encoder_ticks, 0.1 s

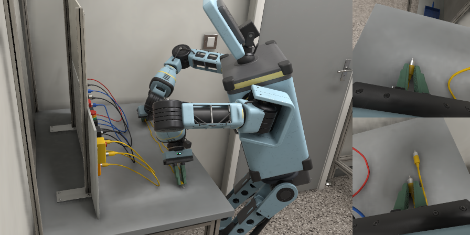R joints 115 28 -120 101 -120 93 -36, 522 -259 16, 28 -58 -76, -90 -44 0, 12. L joints 121 26 -130 123 -85 91 25, 302 249 16, -25 58 -77, 92 39 0, 12. Torso joints 442. Base. Camera 296 1383 848, 4 -90 -44, -99 -7 7
3359,2369,679,3202,687,3101,1635,12,3430,2348,571,3448,1083,3082,2336,12,442,0,0,2048

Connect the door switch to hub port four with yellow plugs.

3386,2384,690,3233,699,3111,1620,0,3457,2353,587,3470,1104,3101,2328,0,442,0,0,2048
